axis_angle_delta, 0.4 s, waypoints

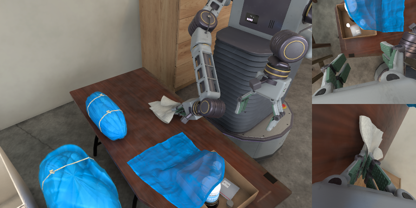R 574 -35 28, -3 -81 -59, -1 -59 81, 3. L 582 315 236, 21 1 -98, 9 -100 0, 92. Camera 1156 531 724, -48 -61 -63, -78 62 0

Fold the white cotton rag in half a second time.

right position: 0.1 -0.2 0.2; rotation: 0.92 0.37 0.12 0.7; gripper: 0.0
left position: 0.0 0.0 0.0
